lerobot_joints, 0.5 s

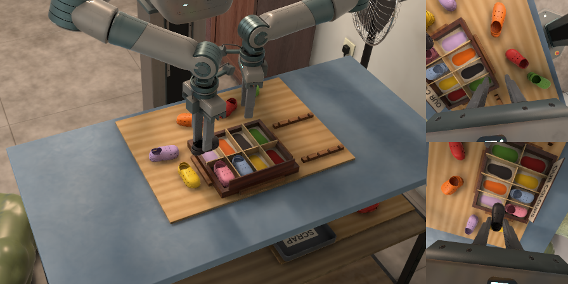R joints 110 40 -117 97 -76 75 -46, 633 -259 112, 0 0 -100, 99 14 0, 33. L joints 94 10 -96 102 -88 84 -18, 527 -56 78, 1 0 -100, -94 34 -1, 46. Torso joints 651. Base. Camera 1600 -782 1118, -64 37 -68, 47 88 4
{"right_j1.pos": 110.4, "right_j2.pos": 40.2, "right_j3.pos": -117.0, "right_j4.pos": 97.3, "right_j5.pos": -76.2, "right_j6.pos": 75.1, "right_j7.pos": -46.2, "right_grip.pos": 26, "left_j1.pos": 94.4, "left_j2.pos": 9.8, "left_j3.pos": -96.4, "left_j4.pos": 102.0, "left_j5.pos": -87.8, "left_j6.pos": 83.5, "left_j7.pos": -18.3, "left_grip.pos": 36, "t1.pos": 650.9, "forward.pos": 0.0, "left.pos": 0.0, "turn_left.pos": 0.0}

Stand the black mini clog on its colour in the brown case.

{"right_j1.pos": 113.7, "right_j2.pos": 31.3, "right_j3.pos": -120.7, "right_j4.pos": 101.7, "right_j5.pos": -72.6, "right_j6.pos": 69.5, "right_j7.pos": 21.2, "right_grip.pos": 22, "left_j1.pos": 95.3, "left_j2.pos": 18.1, "left_j3.pos": -97.8, "left_j4.pos": 125.1, "left_j5.pos": -89.4, "left_j6.pos": 82.2, "left_j7.pos": 41.4, "left_grip.pos": 36, "t1.pos": 650.1, "forward.pos": -0.1, "left.pos": 0.0, "turn_left.pos": 0.0}
